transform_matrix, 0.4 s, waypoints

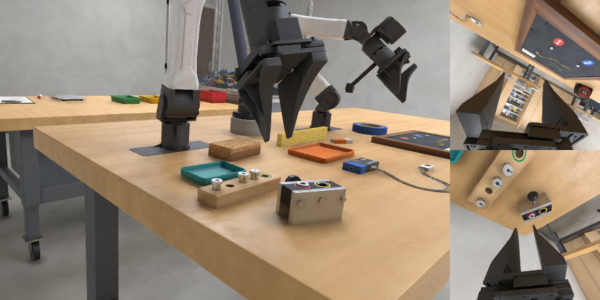R 416 -388 110, 43 -4 -90, 42 90 16, 30. L 290 322 141, 80 -11 -59, -9 95 -30, 75. Camera 708 -760 192, -70 67 -23, 68 73 7
right matrix: -0.799 0.416 0.434 0.416 0.443 0.896 -0.043 -0.388 -0.407 0.157 -0.900 0.110; gripper: 0.030
left matrix: -0.592 -0.087 0.801 0.290 -0.290 0.950 -0.111 0.322 -0.752 -0.298 -0.588 0.141; gripper: 0.075

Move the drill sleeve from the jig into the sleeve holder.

right matrix: -0.843 0.254 0.474 0.454 0.254 0.965 -0.066 -0.380 -0.474 0.065 -0.878 0.084
